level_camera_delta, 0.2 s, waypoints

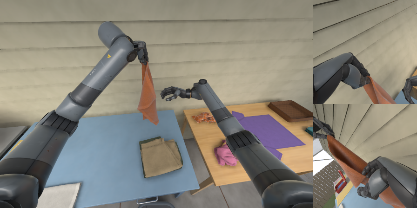R 56 418 517, -84 22 -49, -51 -1 86, 38, tips 17 19 123, 26 74 125, 6 74 124, -15 75 121. L -58 209 562, 26 91 33, -21 39 -90, 0, tips 15 -36 124, 24 -50 125, 6 -50 125, -13 -48 121. Base. Head 0 43. Camera 1687, 0 68 73, 100 0 0

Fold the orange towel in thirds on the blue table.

R480501511496498504501t500501500i500500500m500500500r500500500 L500500500500500500500t505468486i498519492m500510495r500500500 B500500500
